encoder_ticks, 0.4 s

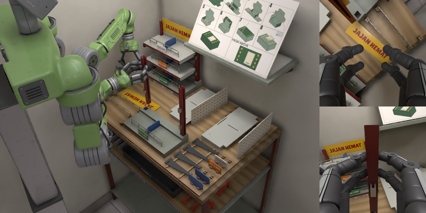R joints -69 -10 55 50 65 77 -15, 483 212 1168, 99 6 9, 8 -99 -15, 12, tips 18 -14 145, 18 14 145, -18 14 145, -18 -14 145. L joints 27 4 81 23 119 158 54, 490 374 1082, -9 -18 -98, -84 54 -3, 34, tips 19 25 147, 18 -24 147, -18 -24 147, -18 25 147. Torso joints 834. Base. Camera -83 -1019 2062, 35 68 -64, 86 -50 -6
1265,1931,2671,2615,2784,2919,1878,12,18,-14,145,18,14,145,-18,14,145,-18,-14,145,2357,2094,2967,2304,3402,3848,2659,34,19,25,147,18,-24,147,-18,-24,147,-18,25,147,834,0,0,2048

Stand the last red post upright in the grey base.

1266,1886,2724,2622,2900,2808,1769,0,18,10,133,18,-19,126,-18,-20,125,-18,19,126,2371,2109,2983,2275,3373,3842,2630,33,19,25,147,18,-25,147,-18,-25,147,-18,25,147,834,0,0,2048
